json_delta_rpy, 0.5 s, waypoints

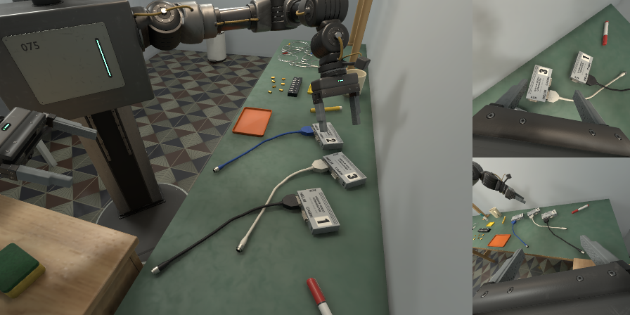R 447 -16 257, 34 82 -46, 91 -41 -7, 110. L 500 576 158, 55 -10 -83, -13 -99 4, 90. Camera 904 91 554, -69 31 -66, 44 90 -4

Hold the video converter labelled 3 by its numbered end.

{"right": {"position": {"x": -0.3, "y": -0.3, "z": 0.2}}, "left": {"position": {"x": 53.2, "y": 14.8, "z": -83.2}, "rotation": {"roll": 2.9, "pitch": 7.7, "yaw": -1.5}}}
